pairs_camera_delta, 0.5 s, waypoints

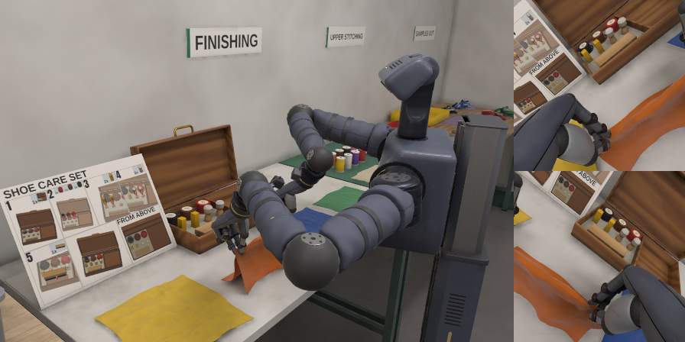R 77 151 1324, 0 98 19, -83 -10 54, 0, tips 15 37 125, 24 49 125, 7 50 125, -10 43 56, -22 42 51. L -50 199 1177, 11 94 31, 70 15 -70, 0, tips 15 -36 124, 23 -47 125, 7 -47 125, -10 -43 56, -22 -42 51. Base. Camera 680, 3 -94 -33

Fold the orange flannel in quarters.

R: position x=+13 y=-32 z=-20 rotation rx=-2.9 ry=+0.8 rz=-3.7 thumb thumb_x=+5 thumb_y=+39 thumb_z=-21 index index_x=-6 index_y=-20 index_z=-10 middle middle_x=-3 middle_y=-17 middle_z=-10 ring ring_x=+0 ring_y=+0 ring_z=+0 little little_x=+0 little_y=+0 little_z=+0 | L: position x=+13 y=-33 z=-22 rotation rx=-2.8 ry=+1.0 rz=-3.6 grip=+1 thumb thumb_x=+5 thumb_y=-37 thumb_z=-20 index index_x=-6 index_y=+17 index_z=-9 middle middle_x=-3 middle_y=+17 middle_z=-11 ring ring_x=+0 ring_y=+0 ring_z=+0 little little_x=+1 little_y=+1 little_z=+1 | base forward=+0 left=+0 turn_left=+0.0
